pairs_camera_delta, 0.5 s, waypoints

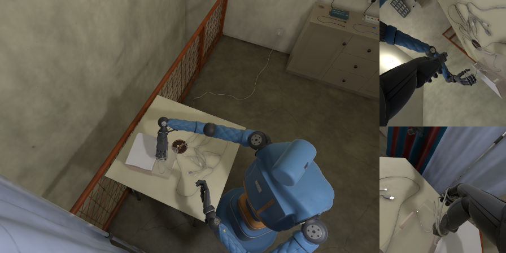R -167 177 1580, -4 61 79, -12 78 -61, 59, tips 17 8 122, 27 84 125, 6 84 124, -16 84 121. L 17 357 1369, -86 -44 24, -51 73 -46, 0, tips 67 -95 79, 27 -80 104, 6 -85 111, -16 -79 105. Camera 2377, 3 -52 -85

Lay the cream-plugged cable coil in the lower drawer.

R: position x=-6 y=+34 z=+26 rotation rx=+3.3 ry=-2.8 rz=-4.9 grip=+10 thumb thumb_x=+3 thumb_y=-10 thumb_z=-1 index index_x=+0 index_y=+0 index_z=+0 middle middle_x=+0 middle_y=+0 middle_z=+1 ring ring_x=-1 ring_y=+10 ring_z=-1 | L: position x=-1 y=+0 z=-1 rotation rx=+0.1 ry=+0.0 rz=-0.1 index index_x=+0 index_y=+0 index_z=+0 middle middle_x=+0 middle_y=+0 middle_z=+0 ring ring_x=+0 ring_y=+0 ring_z=+0
